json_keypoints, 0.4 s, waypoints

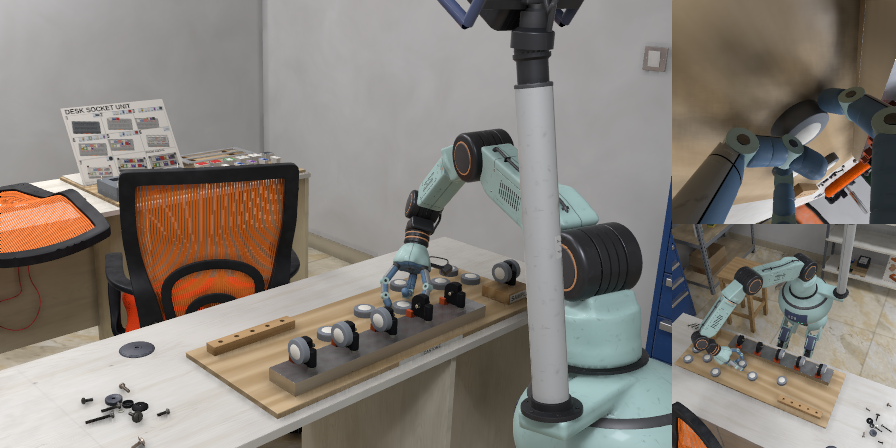R 490 -123 17, -29 52 -80, -41 69 60, 51, tips 0 24 112, 33 19 147, -34 19 147. Base. Camera -651 1129 748, 71 -64 -30, -67 -75 2
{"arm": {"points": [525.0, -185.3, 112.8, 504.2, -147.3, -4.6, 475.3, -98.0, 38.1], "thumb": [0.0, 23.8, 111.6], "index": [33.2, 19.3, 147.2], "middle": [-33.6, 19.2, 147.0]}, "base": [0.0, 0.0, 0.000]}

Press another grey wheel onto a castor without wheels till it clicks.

{"arm": {"points": [525.0, -185.3, 112.9, 499.8, -139.8, 1.9, 479.6, -105.5, 31.7], "thumb": [0.0, 23.8, 112.5], "index": [14.8, 9.1, 145.8], "middle": [-14.2, 9.2, 145.7]}, "base": [-0.1, 0.0, 0.000]}
